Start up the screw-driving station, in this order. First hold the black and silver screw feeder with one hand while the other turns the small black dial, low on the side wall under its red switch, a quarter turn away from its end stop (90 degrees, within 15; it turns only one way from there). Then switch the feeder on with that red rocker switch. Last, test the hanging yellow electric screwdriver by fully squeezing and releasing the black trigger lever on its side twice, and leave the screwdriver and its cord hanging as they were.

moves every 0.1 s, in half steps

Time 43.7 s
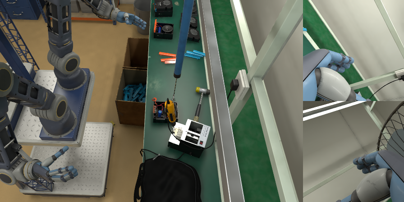C556 R437678317585488552544462418081t513490603i518589604m503590605r489590602e386629357 L483688493551486415419459458081t513510603i518411604m503411605r489410602e409626476

R497498500 L497498500
Rm500499500
Ri498500500m500484499r500491501
R498500501i496500500m500463488r500464495
Ri496500500m501453468r502446473
Ri497500500m502464463r502457456
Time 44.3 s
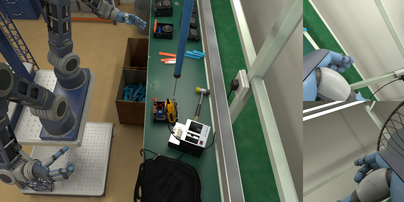C556 R437678317585488551544462418062t513490603i514589604m504541577r491536578e386629357 L483688493551486415419459458081t513510603i518411604m503411605r489410602e409626475

Rm501484473r502480461
Rm501496488r501497479
Rm500499495
Rt500501500i500499500m500500496r500500497 Lt500499500i500501500m500501500r500501500
R505498504500500507500t500512501i500489501m500500497 L504504495504504495500t500489501i500512501m500512500r500512500
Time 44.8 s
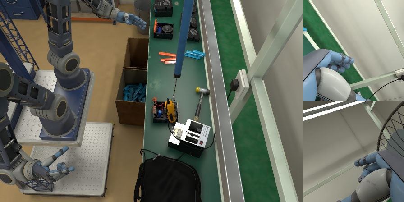C556 R437678317585488551544463418059t513491603i513587604m505536563r492533556e386629357 L483688493550486415419459458081t513509604i518412605m503411605r489411602e409626475

R518500512500498520500t500514501i500485501 L514512485512510489500i500514501r500512500
R534502520499496533500t500514501i500485501 L527518473520516483500t500486500i500513500m500512500r500512500
R545504524499496543500t500512500i500487500 L536524464525522477500t500488500i500511500m500512500r500512500
R553506529499496550500t500513500i500487500 L540530459529524472500t500487500i500512500m500512500r500512500
R557508531499494550500t500503500i500499500 L541532458531524471500t500486500i500512500m500512500r500512500
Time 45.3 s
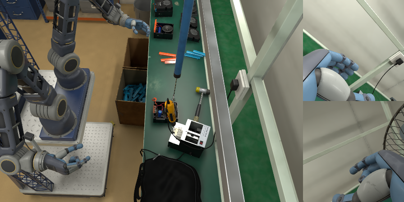C556 R449681323581520555558481421026t513512605i513565605m505536563r491533556e392624373 L492696484532497405406485468043t513489604i518434605m503432605r489432602e419630482

R559512531499494550500t500511499i500491499m500500499r500500499 L543530454531524471500t500488500i500511500m500512500r500512500
R561514530497496551500t500502500i500496500m501500500r500501500 L543532454531524471500t500496500i500502500m500501500r500506500
R562518532497496551500t500503500m501500500 L542532452531524471500t501486497i500508498m500504499r500505500
R565520532497494551500t500504499i500495499m500500501 L542534452531524471500t500499500i500503500
R571526533497494551500t501516496i502484496m499500498r500500498 L541534451529524469500t501488497i500509498m500506499
